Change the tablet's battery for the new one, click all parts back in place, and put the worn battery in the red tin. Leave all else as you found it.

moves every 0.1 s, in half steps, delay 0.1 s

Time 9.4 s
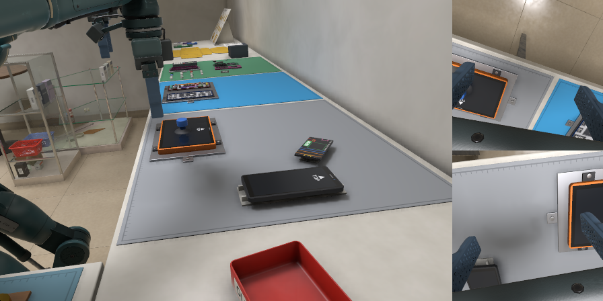C525 R465544399501600499476501597110e427499335 L422527470500600499475501597110e381490530

hold
B504501503
B515503510
B529506520
B542510529
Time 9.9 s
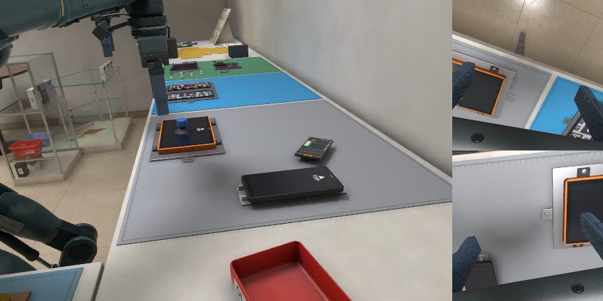C525 R469544403501600500474501597110e431499338 L424527473500600499473500596110e382490532

B551512535
B556513538
B557514540
B554513538
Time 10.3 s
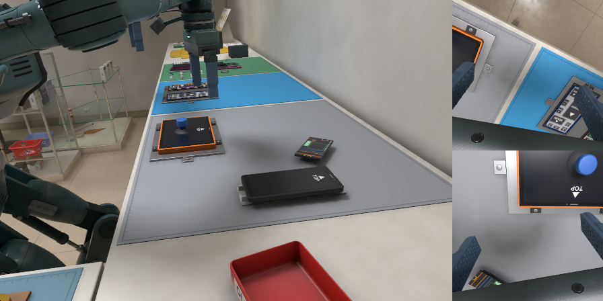C525 R491544430501600500464501593110e458499358 L439527495500600499463501593110e389490547

B547511533
B537508526
B524506517
B510502507
